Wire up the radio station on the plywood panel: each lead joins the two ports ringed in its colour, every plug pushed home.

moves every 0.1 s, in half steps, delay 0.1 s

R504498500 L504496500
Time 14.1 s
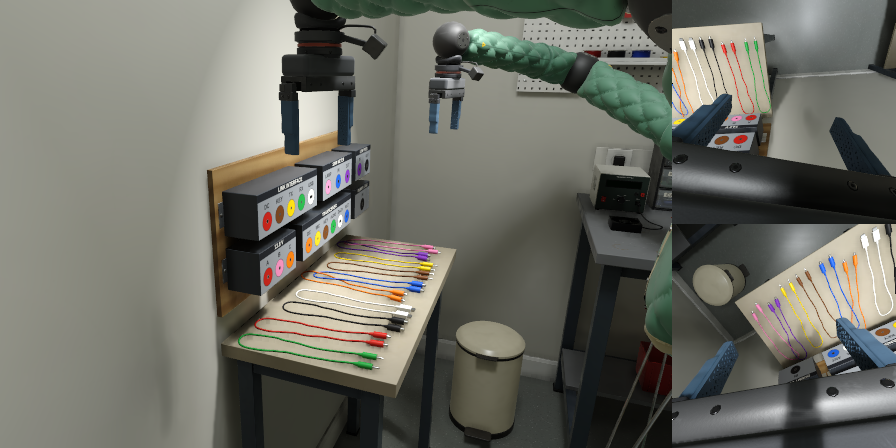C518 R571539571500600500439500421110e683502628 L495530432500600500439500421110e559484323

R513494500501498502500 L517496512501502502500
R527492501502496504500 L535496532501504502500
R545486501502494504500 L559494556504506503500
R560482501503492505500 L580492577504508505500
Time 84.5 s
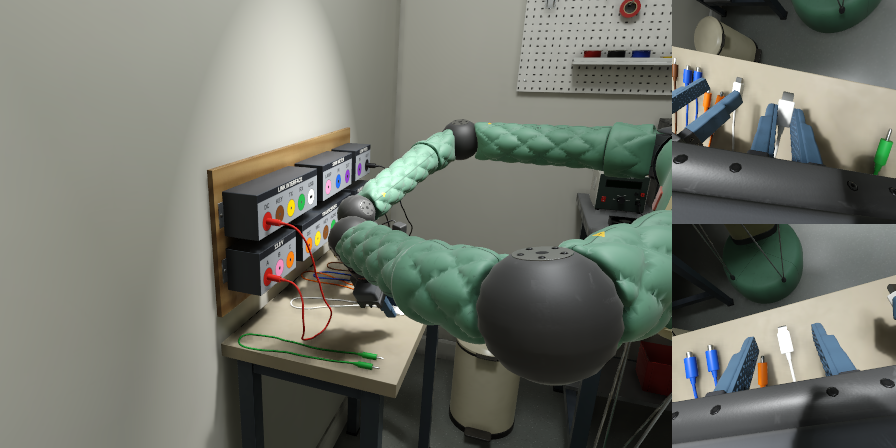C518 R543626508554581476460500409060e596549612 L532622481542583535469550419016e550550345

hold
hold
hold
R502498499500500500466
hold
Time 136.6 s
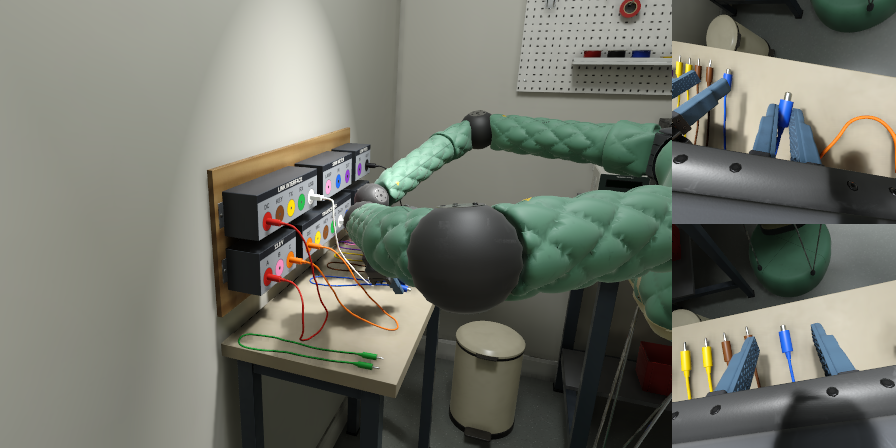C518 R554626540555581480465500406059e614544633 L539622509543583535469550419014e537546368

R504496503
hold
L503496501
hold
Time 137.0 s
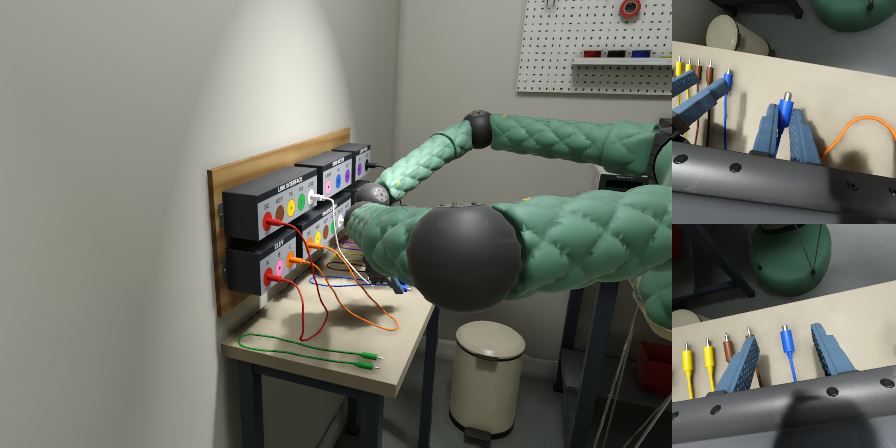C518 R555625541555581480465500406059e615544633 L540622509543583535469550419014e537546369

R503498501500500500465
hold
hold
hold
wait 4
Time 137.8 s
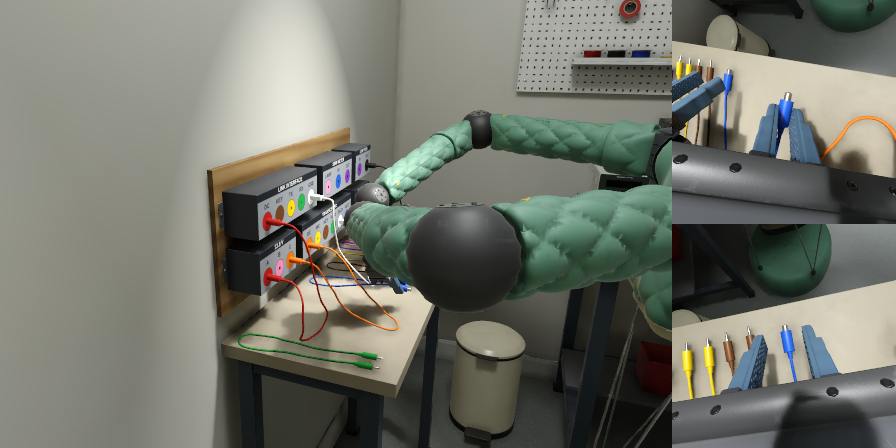C518 R555625541555581480465500406040e615544633 L540622509543583535469550419014e537546369

hold
hold
R503504501
R503514501
R503522501
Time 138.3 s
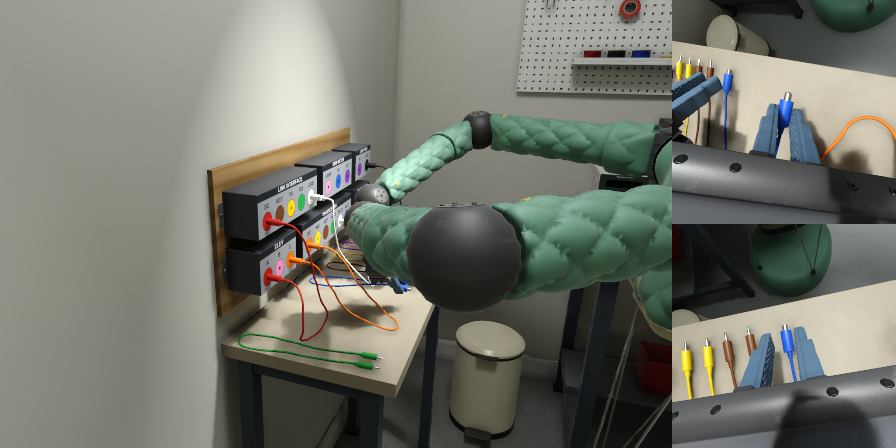C518 R555626541555581480465500406024e615544633 L540622509543583535469550419014e537546369

R503526501
R503526501
R501524502
R501516502
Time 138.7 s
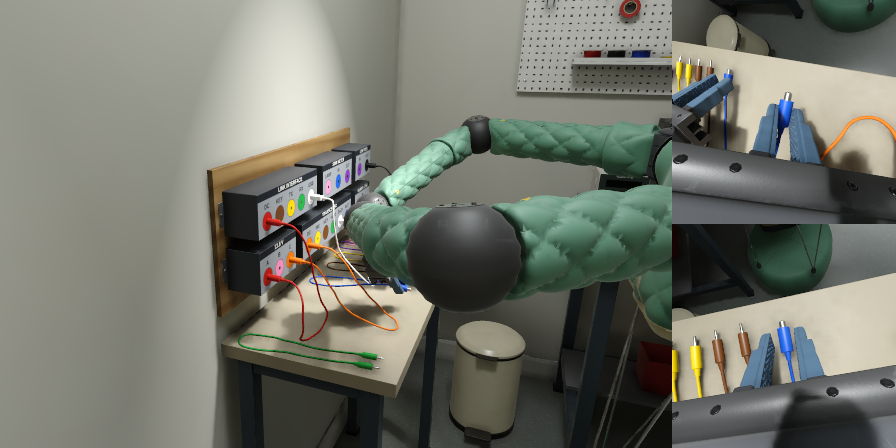C518 R555632541556581480465500406024e614548633 L540622509543583535469550419014e537546369

hold
R503498501
R503498501500500500476
hold
hold
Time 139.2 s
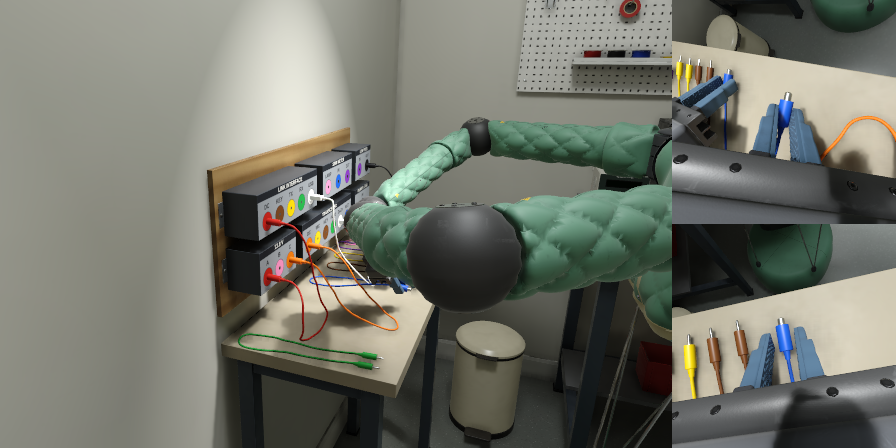C518 R555634541556581480465500406024e614549633 L540622509543583535469550419014e537546369

hold
hold
hold
R503470501504500514500e504476503 L504488500502498504500
R503438501509500524500e515452513 L504474500503496507500
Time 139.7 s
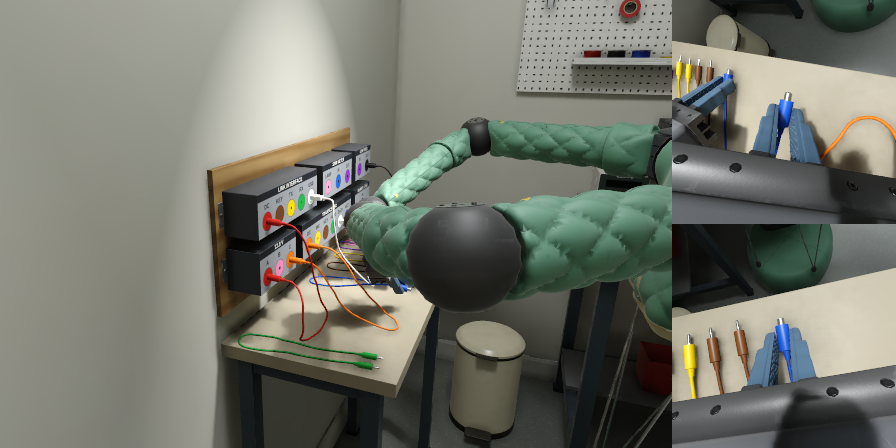C518 R555634541555581480465500406014e614549633 L540622509542583536469550419014e537546369

R506404504509500529500e524434518 L508448494504496509500
R513388505510500526500e528430518 L510428489502496510500
R515380508508500523500e532430516 L513414485497496508500
R515376508506500517500e533432513 L512400483492496506500e506450490
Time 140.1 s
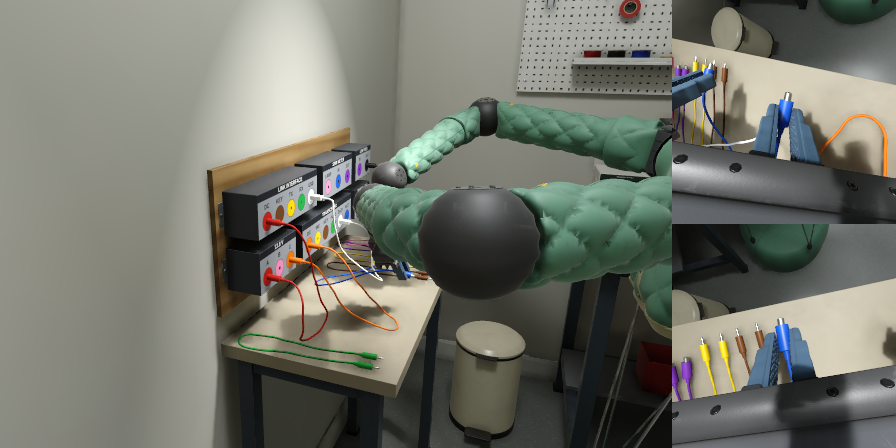C518 R556613542537592486465500406014e620535638 L541610508535585539468550419014e539540364

R519380511504506509500e532442511 L513394481484494503500e505438502
R518378509502516504500e531446510 L514390482478488499500e504430514
R514374507501532502500e536448512 L512380488472472493500e503424521
R510372502499548498500e536448510 L511376495467458487500e504422527
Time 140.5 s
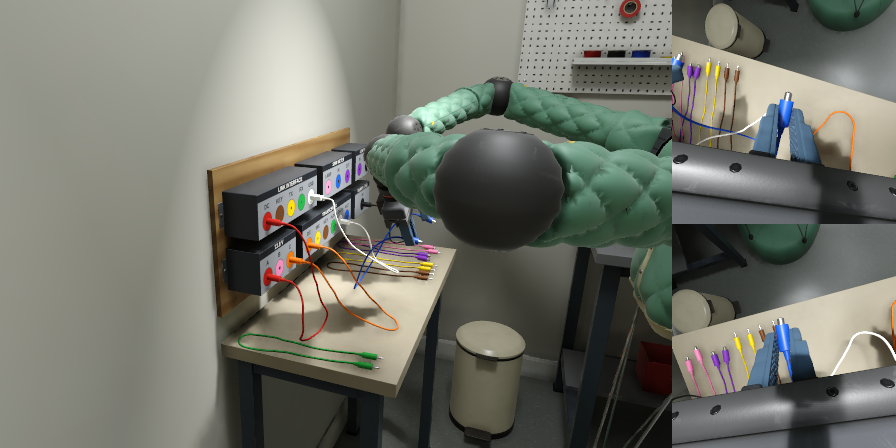C518 R559587544529595486457500410014e629519641 L543588504532590530475539411014e542526362

R508380498498560496500e537450509 L510378502467446482500e505422535
R504390494496566497500e539456508 L511386510469440481500e507426534
R502410495495570498500e541464512 L511406515474434481500e509436529
R504436498495572498500e542472514 L511432515476432482500e510448522
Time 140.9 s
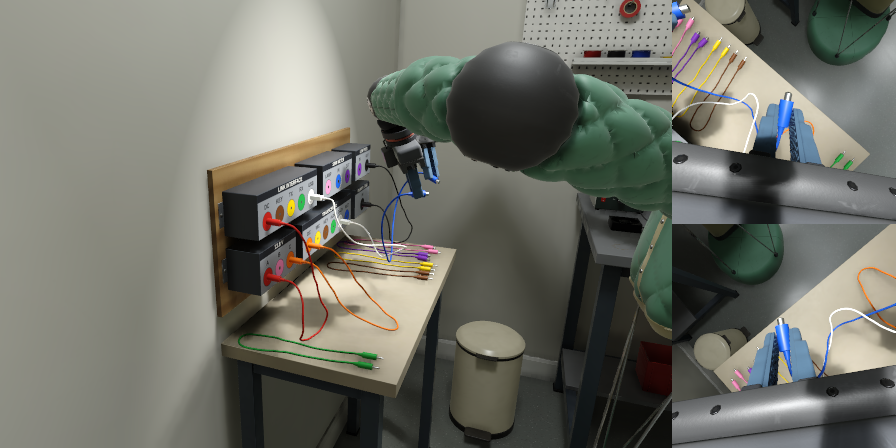C518 R560562543521594473422500438014e639507644 L545563504533592522518517403014e544508367

R504464500495576498500e546482518 L510460517482428484500e511456515
R506486504495576498500e547490520 L511484519487426491500e512464507
R507494506493576499500e551490520 L512496521492424493500e513468500
R508496507494578501500e552486517 L515498522499424494500e516468497
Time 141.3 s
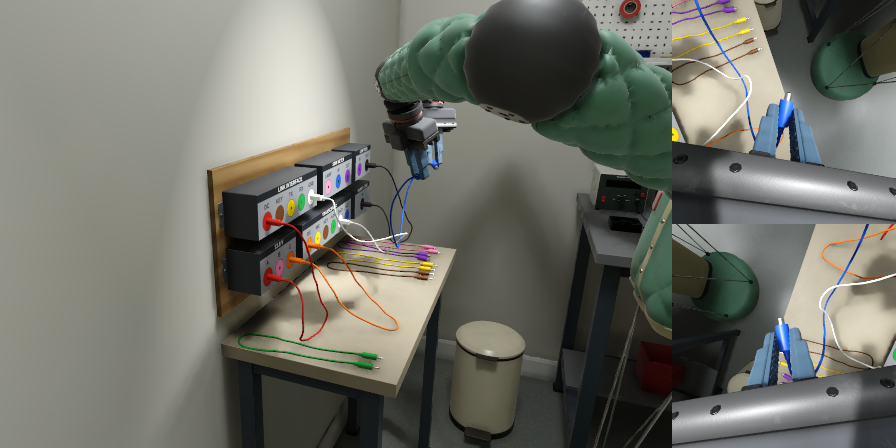C518 R561556543504592462401500490014e651501648 L547556508529591528567501426014e548497368

R507498510494578501500e551482514 L512496521503424496500e520464495
R507496510495576503500e548476508 L511496519504424498500e524454500
R506496513495576503500e543470502 L508498516502424499500e529440511
R503498516494576505500e538464496 L506498513500424500500e533426524
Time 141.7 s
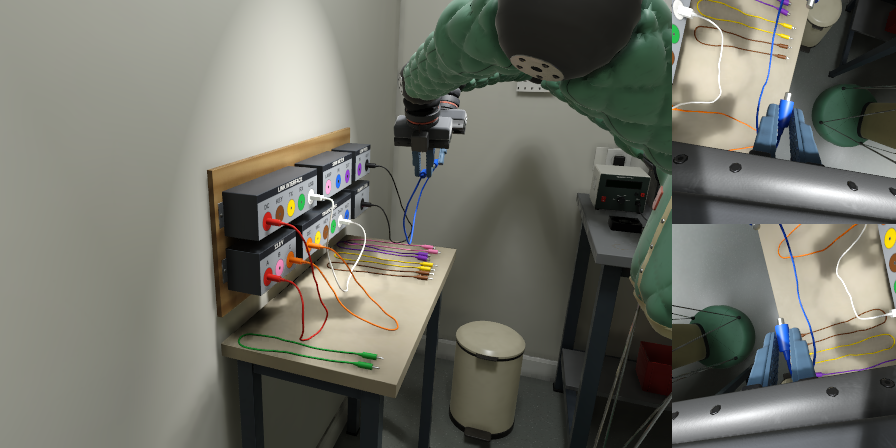C518 R562556546480590462411500545014e664496652 L549556513512590542596500474014e554487366

R497498521494576507500e533460491 L501496513498422501500e537414540
R494498529494576507500e524458486 L495496513498424501500e541406558
R487498537495578509500e517458483 L489498514496424500500e532420569
R479500545496578511500e505458478 L484498514495422498500e515444575
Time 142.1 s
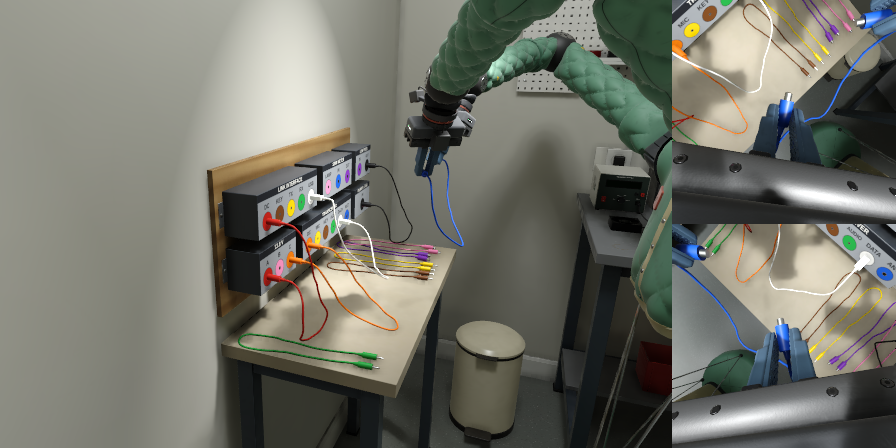C518 R560556551458587476449500586014e673487650 L548556516488591540595500530014e563469372

R471508551496576511500e488464475 L478498515495424498500e494476571
R464518555499576512500e468468473 L471494518496424497500e492478577
R455534554501578511500e437474465 L463494520498424496500
R449548551502574508500e413482461 L458492520499428498500
